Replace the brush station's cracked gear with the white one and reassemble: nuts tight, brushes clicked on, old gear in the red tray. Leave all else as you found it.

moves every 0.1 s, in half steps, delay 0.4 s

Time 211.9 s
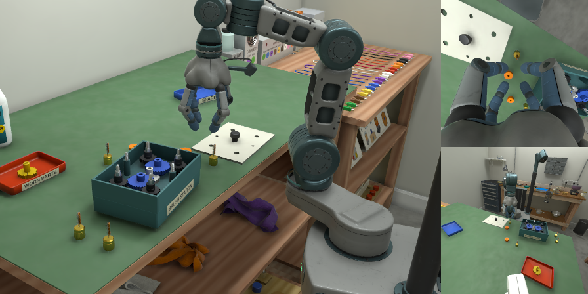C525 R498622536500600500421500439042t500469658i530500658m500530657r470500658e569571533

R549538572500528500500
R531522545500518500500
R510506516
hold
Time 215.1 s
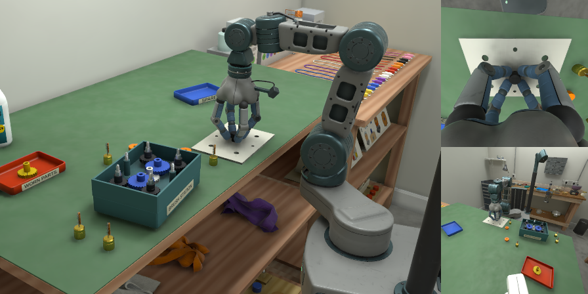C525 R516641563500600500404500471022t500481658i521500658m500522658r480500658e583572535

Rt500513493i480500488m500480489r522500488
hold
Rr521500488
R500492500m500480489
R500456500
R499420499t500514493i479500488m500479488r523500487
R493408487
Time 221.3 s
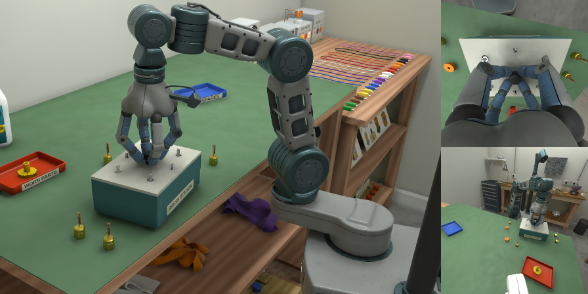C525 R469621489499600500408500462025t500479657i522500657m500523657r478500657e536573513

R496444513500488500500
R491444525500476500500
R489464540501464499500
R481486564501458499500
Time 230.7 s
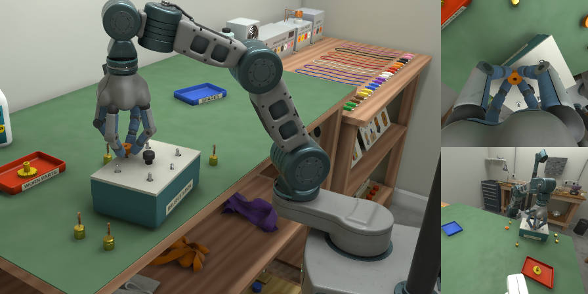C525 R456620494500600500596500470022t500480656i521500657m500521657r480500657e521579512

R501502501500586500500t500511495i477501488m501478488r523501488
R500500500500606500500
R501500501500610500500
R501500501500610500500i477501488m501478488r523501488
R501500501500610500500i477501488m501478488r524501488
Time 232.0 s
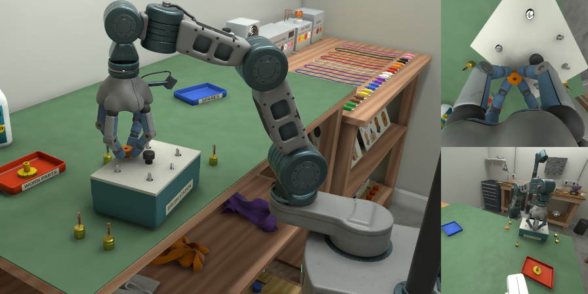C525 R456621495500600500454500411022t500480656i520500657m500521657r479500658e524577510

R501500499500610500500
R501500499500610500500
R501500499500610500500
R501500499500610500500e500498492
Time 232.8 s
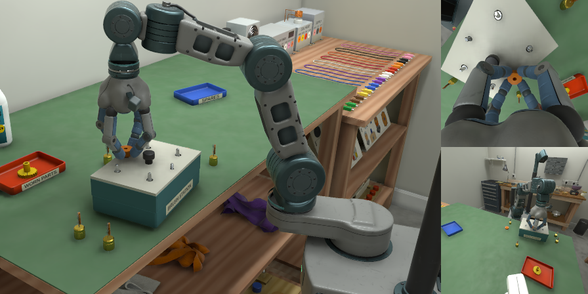C525 R456621494500600500414500551022t500480656i520500657m500521657r479500658e526575504

R500500500500610500500i477501488m501478487r523501487
R500500500500608500500i477501488m501478487r523501487
R500500500500608500500i477501488m501478488r523501487
R500500500500610500500i477501488m501478488r523501488
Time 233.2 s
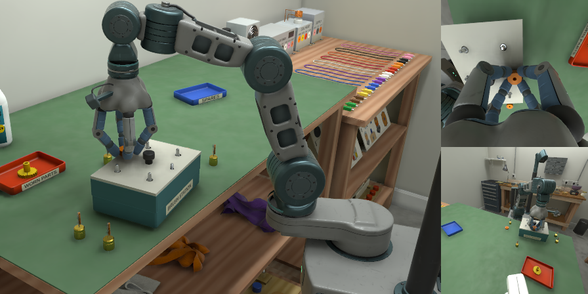C525 R456621494500600500478500598022t500480656i521500657m500521657r480500658e526575502

R500500500500610500500i477501488m501478488r523501488
R500500500500602500500i477501488m501478488r523501487
R500500500500564500500
R500500500501524501500
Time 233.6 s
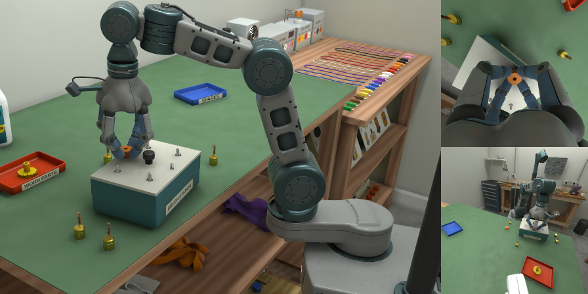C525 R456621494500600500556500583022t500480656i521500657m500521657r480500658e526575498

hold
hold
R500498500t500509496i483501491m501483491r518501491
R500496500t500503499i494500498m500494498r506500498
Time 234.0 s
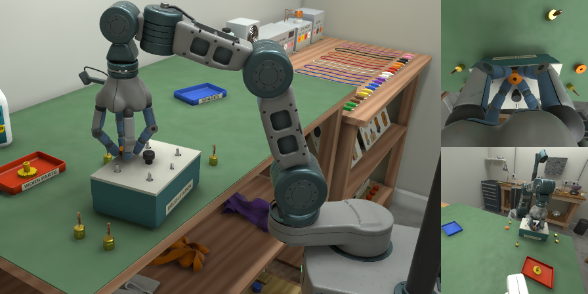C525 R456621494500600499596500529022t500480656i521500657m500521657r480500658e526575495

R500494500t500499500i501500500m500501500r499500500
R500494500500492500500t500497500i503500500m500503500r497500500
R500494500500454500500t500496499i504500499m500504499r496500499
R501496499500412500500
R501498499500392500500
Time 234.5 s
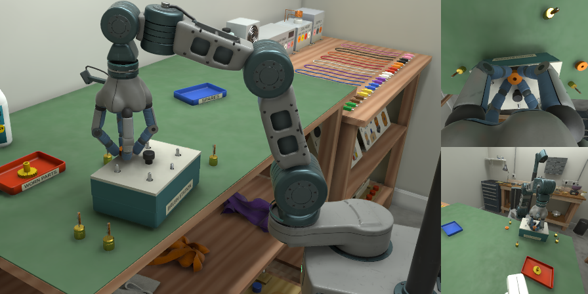C525 R456621494500600500596500528023t500480657i521500657m500522657r479500658e526575495

R503498500500388500500i502500500m500500501r498500500
R501498501500386500500t500499501m500500501
R501498501500386497500
R500498500500388497500t500499501
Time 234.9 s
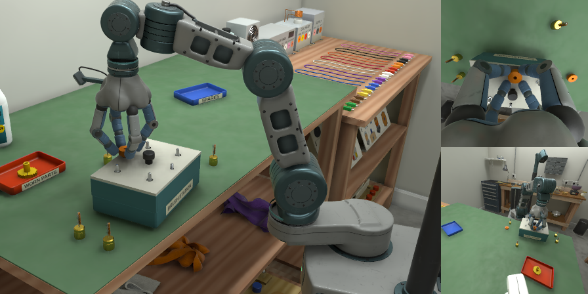C525 R456620494499600500582500558031t500475656i525500657m500526657r475500657e526575496

R500498500500388500500t500499501m500501500
R501498501499388501500e500500523
R501498501500388500500
R501498501500388500500
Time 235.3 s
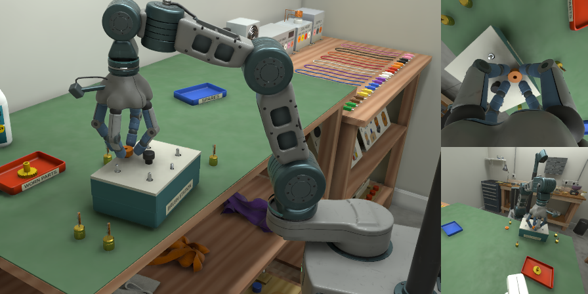C525 R457620494500600500512500599033t500474657i527500657m500526657r473500657e525575500

R501500499499388499500
R501500501499388499500
R500500503500386500500
R499500501500386500500
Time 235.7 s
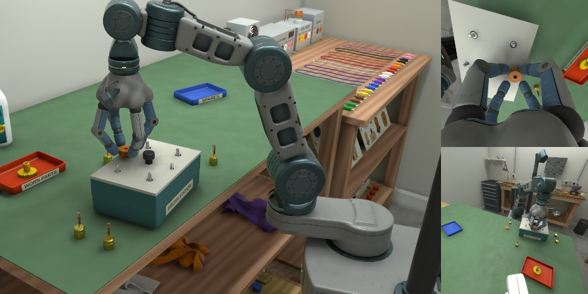C525 R457619494500600500434500575035t500473658i527500657m500527657r473500657e525575504

R500500500500388500500
R499500501500388500500
R500500503500388500500
R500500500500388500500
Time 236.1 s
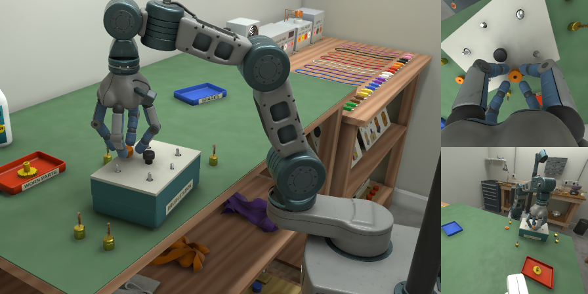C525 R457619494500600500400500501035t500473658i527500657m500527657r473500657e525576507

R500500500500388500500
R500500500500388500500
R499500501500386500500
R499500501500386500500
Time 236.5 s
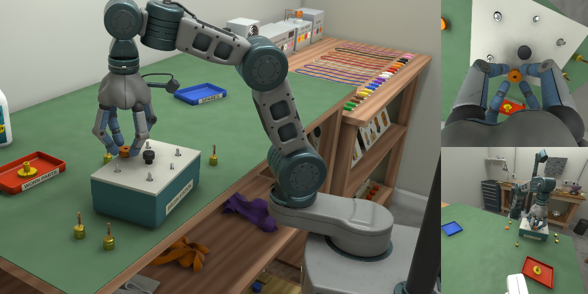C525 R457619495500600500432500427035t500473658i527500657m500527657r473500657e524577509

R499500499500388500500
R500500500500388500500
R500500500500388500500
R500500500500388500500
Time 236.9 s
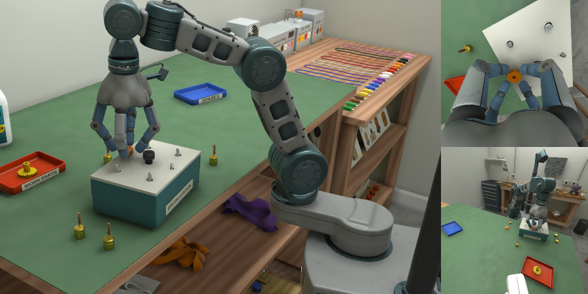C525 R457619495500600500509500400035t500473658i527500657m500527657r473500657e523578511

R499500499500394500500
R499500499500434500500
R500498500499476501500
hold
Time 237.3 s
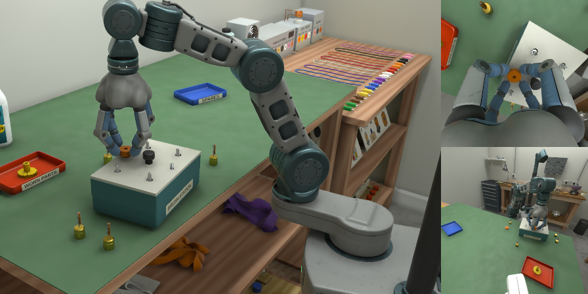C525 R456619495500600500580500440035t500473658i527500657m500527657r473500657e522579512

hold
R500506500t500506500i496500500m500495500r505500500
R500510500
R500508500t500506500i496500500m500495500r505500500
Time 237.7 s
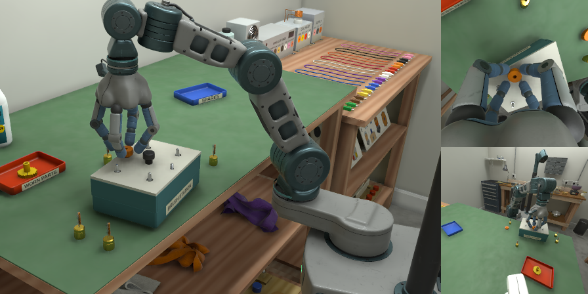C525 R456619494500600500599500486035t500473658i527500657m500527657r473500657e521579512

R501506501501508499500t500500499i495500500m500499500r502500500
R501506501501546499500t500508496i490500495m500490495r510500495e499502504
R501504501500588500500t500516492i480500489m500479489r521500489
R501502501500610500500t500521489i472500483m500471483r529500482
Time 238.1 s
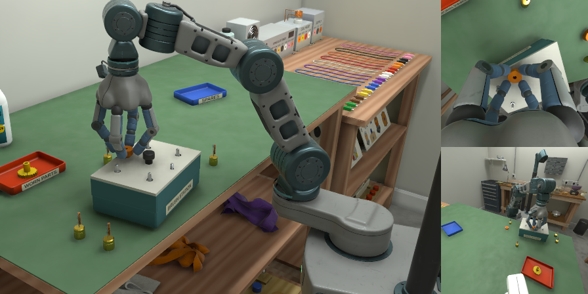C525 R456620494500600500599500486028t500477658i525500657m500524657r476500658e522579513

R501502501499614499500r529500483
R501500501499614499500i474500485
R501500501500612500500
R503500500501612499500
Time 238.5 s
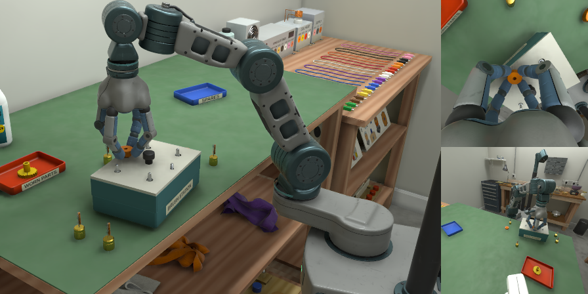C525 R456621494500600500589500455025t500478657i522500657m500522657r478500657e522579513

R503500500500614497500
R503500500499614499500
R503500500500612500500
R503500500501612499500
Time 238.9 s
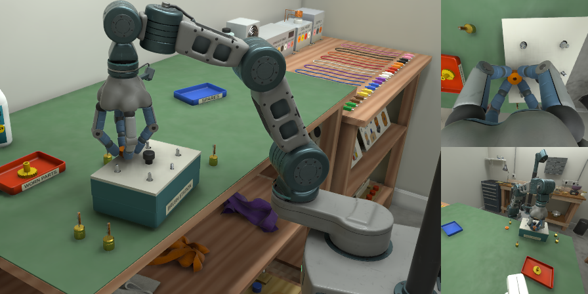C525 R456621495500600499526500403024t500479656i521500656m500522657r479500657e523578512

R501500499501612499500
R501500499500612500500e503498494
R501500499500614500500
R501500499499614499500
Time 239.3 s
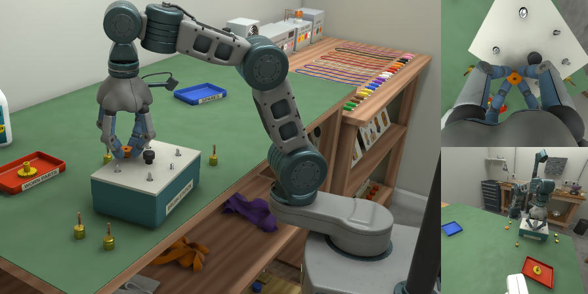C525 R456621495500600499446499416023t500480656i521500656m500522657r479500657e524576509

R501500499499612499500
R501500499500612500500
R501500499500612500500
R500500497500612500500
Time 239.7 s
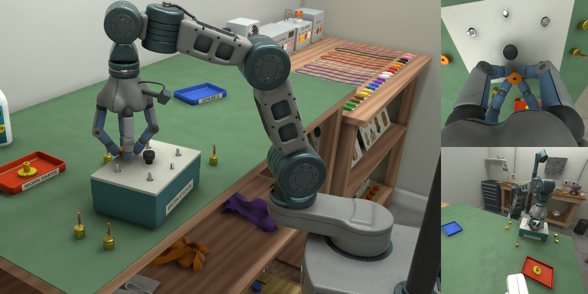C525 R457621495500600499401500484023t500480656i522500656m500522657r479500656e525576508

R500500497500612500500t500518491r527500484
R499500499500614500500
R499500499500614500500
R499500499500612500500
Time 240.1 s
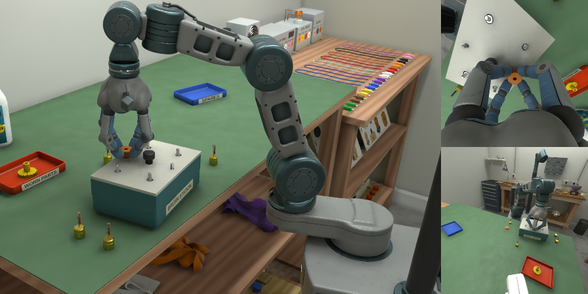C525 R457621494500600499422500563023t500480656i522500656m500522657r479500656e526575504

R499500499500612500500
R500500500500612500500
R500500500500612500500
R500500500500612500500e499500490
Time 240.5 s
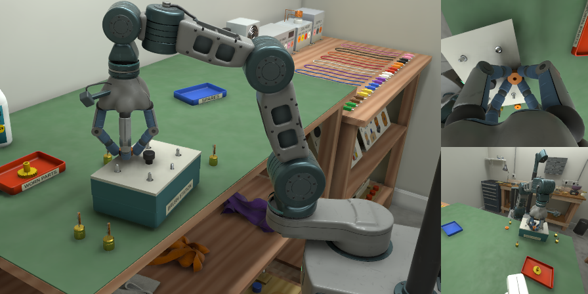C525 R456621494499600500495500600023t500480656i522500656m500522657r479500656e526575500

R499500501500606500500
R500500500500566500500
R500500500500524500500
hold
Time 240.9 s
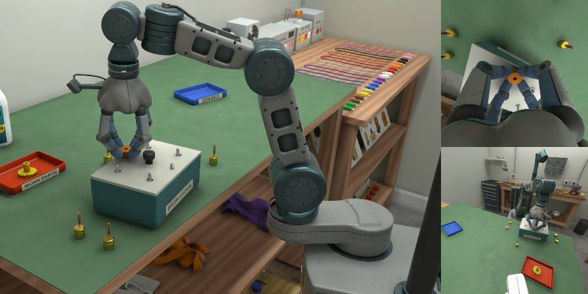C525 R456621494500600500571500571023t500480656i522500656m500522657r479500656e526575496

Rt500516492i477500487m500475486r524500486
Rt500510496i485500493m500484492r515500492
Rt500503499i495500498m500494498r505500498
R500498500t500499500i501500500m500501500r499500500
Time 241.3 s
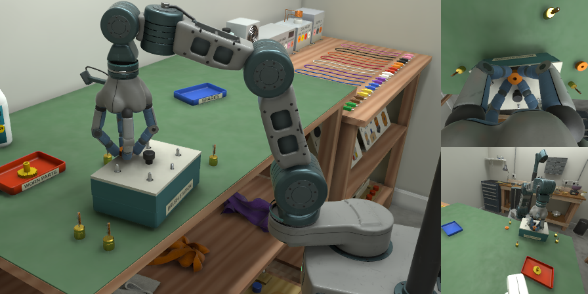C525 R456621494500600500596500528023t500480656i521500656m500522657r479500656e526575495

R500496500t500497500i503500500m500503500r497500500
R500494500500492500500
R500494500500454500500
R500496500500412500500
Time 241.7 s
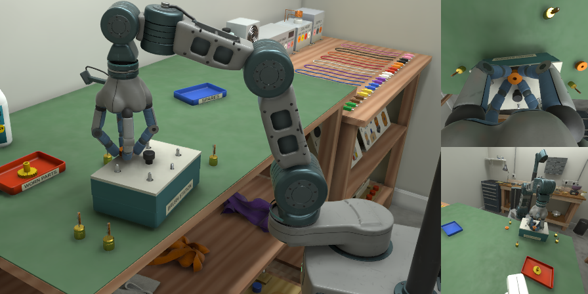C525 R456621494500600500596500528026t500478657i523500657m500523657r478500657e526575495

R500498500500392500500i499500500
R501498499500388500500t500499500i501500500r499500500
R503498500499388501500t500498500m500501500r498500500
R501498501499388501500
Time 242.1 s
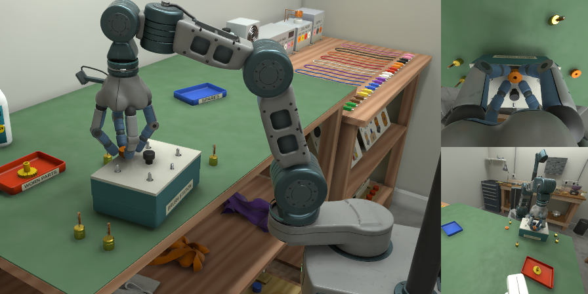C525 R456620494500600500587500549031t500476657i525500657m500525657r476500657e526575496

R501498501500388500500
R500498500500386500500t500499500
R500498500500386500500i501500501r499500501
R501498501500388500500m500501501
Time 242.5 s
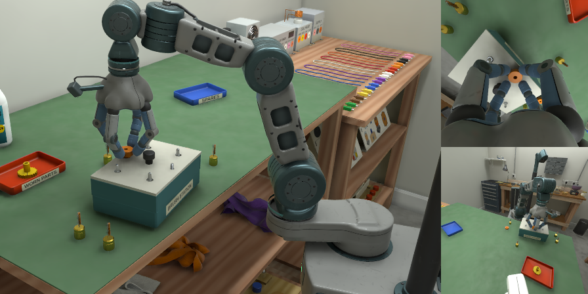C525 R456620494499600500523501597033t500474657i526500657m500526657r474500657e526575499

R501500501500388500500
R501500501500388500500
R501500501500388500500
R500500500500388500500
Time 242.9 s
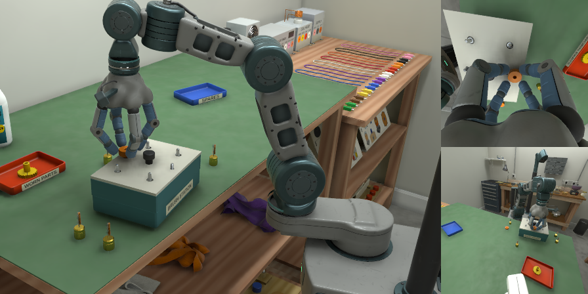C525 R457619494499600499442500582034t500473657i527500657m500526657r473500657e526575502

R499500501500388500500
R499500501500388500500
R501500501500386500500
R501500501500386500500
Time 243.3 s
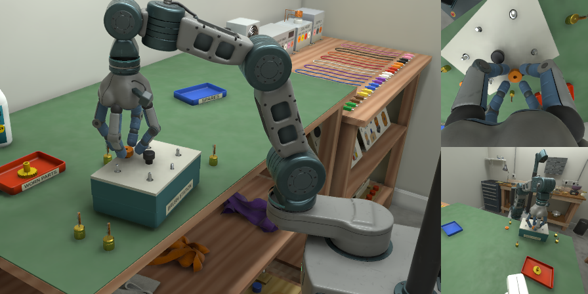C525 R457619494500600499401500512035t500473657i527500658m500527658r473500658e525575506

R499500501500388500500e491508517
R499500501500388500500
R499500501500388500500
R499500499500388500500
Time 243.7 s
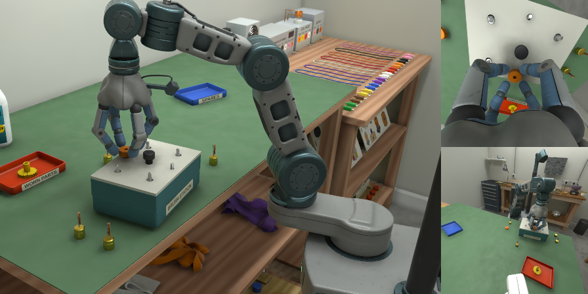C525 R457620495500600499425500434035t500473657i527500658m500527658r473500658e524576508

R499500499500388500500
R500500500499386501500
R500500500499388501500
R500500500500388500500
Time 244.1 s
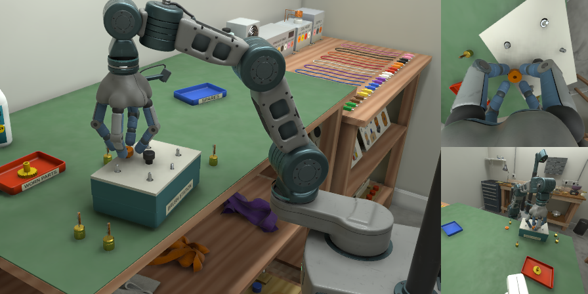C525 R457619495500600500498500400035t500473657i527500658m500527658r473500658e523578511

R499500499501388501500
R499500499501394501500
R500498500500434500500
R500500500500476500500
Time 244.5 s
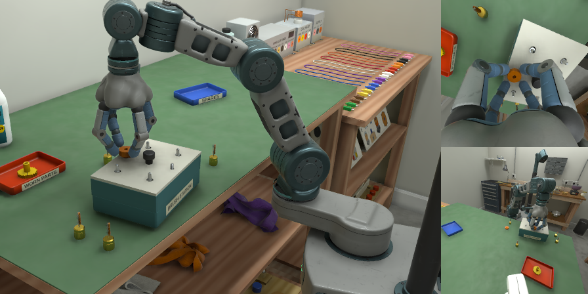C525 R456619495500600500573500432035t500473657i527500658m500527658r473500658e522579512

hold
hold
R500504500t500504501i494500500m500494500r506500500
R500508500
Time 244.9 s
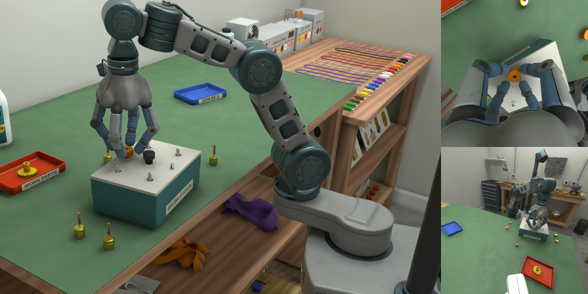C525 R456619494500600500599500486035t500473657i527500658m500527658r473500658e521580513

R500508500t500505500i494500500m500494500r506500500
R500506500500508500500t500506500i497500500m500499500r506500500
R499504501500546500500t500504499i499500499r501500499
R500504503499588501500t500507496i487500494m500487494r512500494
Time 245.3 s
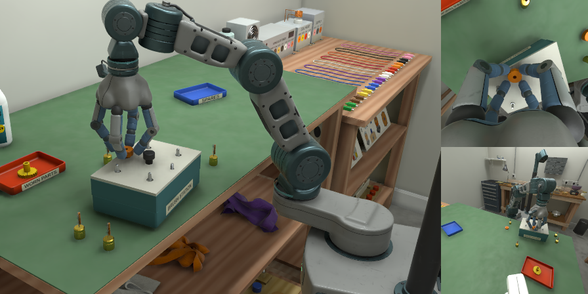C525 R456620494500600500599500486031t500475658i524500658m500525658r475500658e521580513

R501504501499608501500t500513492i476500487m500475487r523500487
R501502501500612500500t500519489i469500481m500468480r531500481e501500499
R501500501500612500500t500518490i470500482m500469481r530500482
R501500501500614500500m500470482
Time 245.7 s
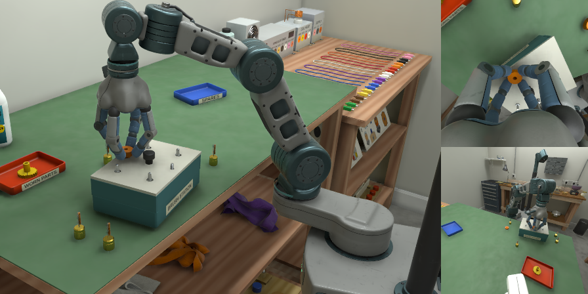C525 R456621494500600500593500464025t500479658i523500658m500523658r478500658e522579513

R501500501500614500500
R503500500500612500500
R503500500499612501500
R503500500500612500500
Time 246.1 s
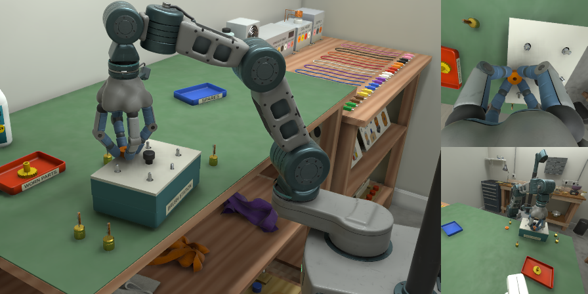C525 R456621495499600500537501407022t500480656i520500657m500521657r480500657e523578513

R503500500500612500500
R501500499500612500500
R501500499500612500500
R501500499500612500500e500498497
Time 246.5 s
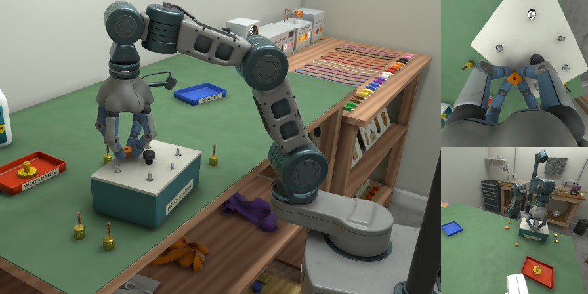C525 R457621495499600500456500410022t500480656i520500657m500521657r479500657e524577511

R501500499500612500500
R501500499500612500500
R501500499500612500500
R501500499500612500500
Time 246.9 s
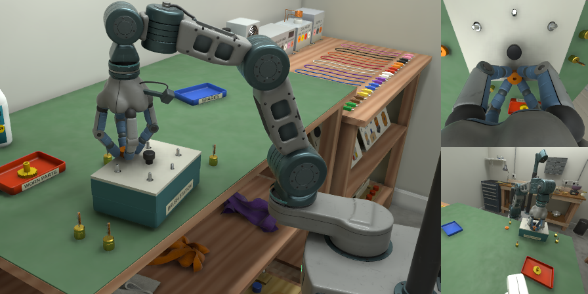C525 R457621494500600501404500473022t500480656i520500657m500521657r479500657e525576509

R500500500501612501500
R500500500501612501500
R500500500499612501500
R499500499499612501500t500517492i471501483r530501482
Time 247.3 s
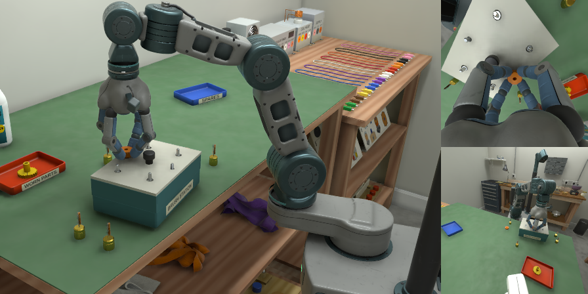C525 R457621494500600501415500552022t500480656i520500657m500521657r480500657e525576508

R499500499500612500500i471501483r530501482
R499500499500612500500i471501483r530501482
R500500500501612501500t500517491i471501483r530501482e503500492
R500500500501612501500i471501482r530501482
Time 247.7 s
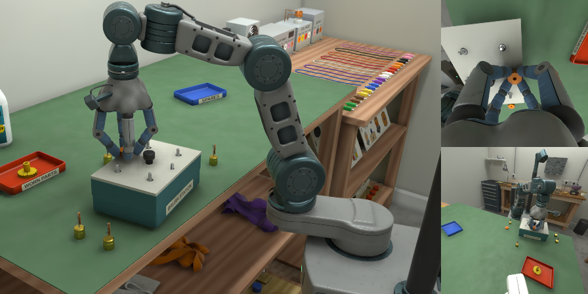C525 R457621494500600500481500598022t500480656i520500657m500521657r480500657e525575505

R499500501500612500500i471501482r529501482
R499500501500604500500i471502482r529502482
R500500500501566501500i471502482r529502482
Ri471502483r530502482
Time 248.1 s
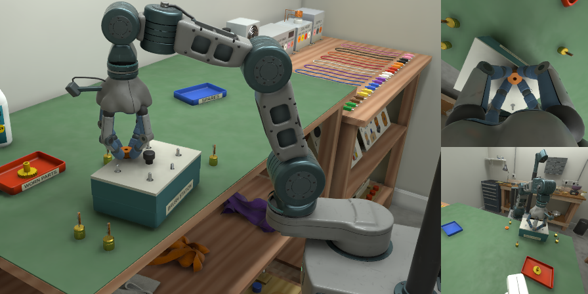C525 R456622494500600501560499580022t500480656i520500657m500521657r480500657e525575502

R500500500500504500500i471502482r529502482
Ri471502482r529502482
Ri471502482r529502482
Rt500513494i477501488m500476487r523501487
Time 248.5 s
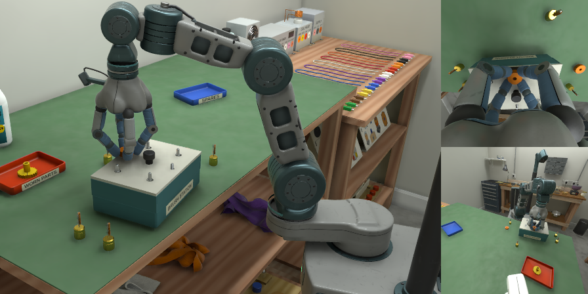C525 R456622494500600500595500531022t500480656i521500657m500521657r480500657e526575499

R500498500t500504498i492501496m500492496r508501496
R500496500t500499500i501500500m500501500r499500500
R500494500t500497500i503500500m500503500r497500500
R500494500500492500500t500496500i504500500m500504500r496500500
R500494500500452500500
R500496500500410500500r497500500
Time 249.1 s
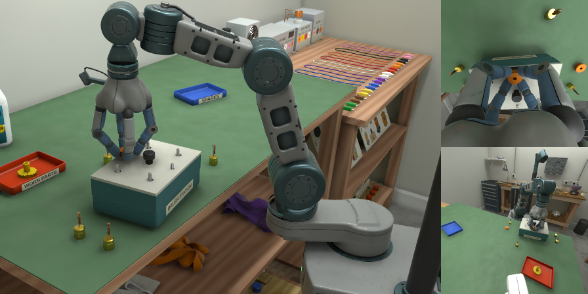C525 R456621494500600500595500531023t500480657i521500657m500522657r479500657e526575499

R501498501500392500500t500498500i502500500
R503498500499388499500m500501500
R501498499499388499500
R500498500500388500500t500499501
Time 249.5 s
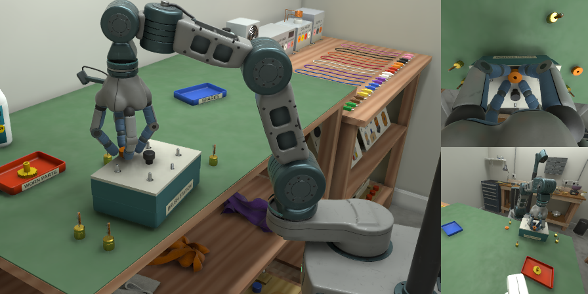C525 R456620494500600500590500544031t500476657i525500657m500526658r475500657e525575499

R500498500500388500500
R501498501500388500500
R501500501501388499500
R501500501501388499500
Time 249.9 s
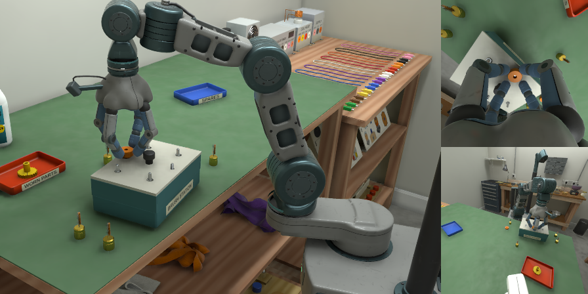C525 R457620494501600500529500596034t500474657i527500658m500527658r473500657e525575502

R500500500499386499500e496504518
R500500500499386499500
R503500503500388500500
R501500501500388500500
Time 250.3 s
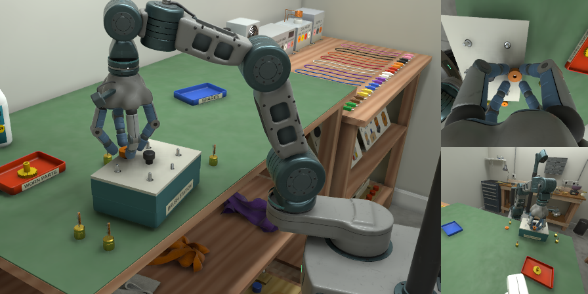C525 R457620494500600501448499586035t500473658i527500658m500527658r473500657e525576505

R500500500501388499500
R499500501501388499500
R500500500501388499500
R501498501499388499500
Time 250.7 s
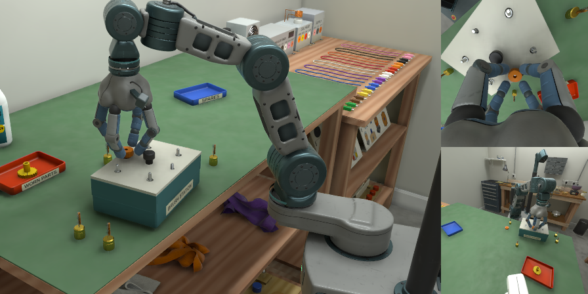C525 R457620495499600501402499519035t500473658i527500658m500527658r473500657e524576509

R499500501499386499500
R499500501500386500500
R500500500500388500500
R500498500500388500500
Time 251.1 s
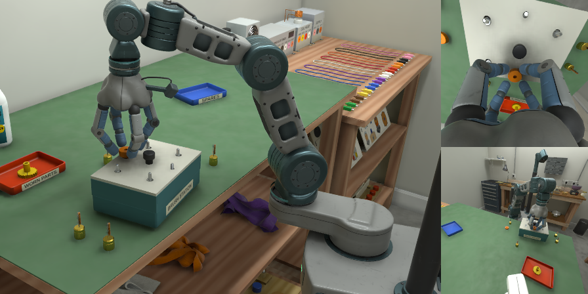C525 R457620495499600501420500440035t500473658i527500658m500527658r473500657e524577510

R497500500501388499500
R497500500501386499500
R500500500500386500500
R500500500500388500500
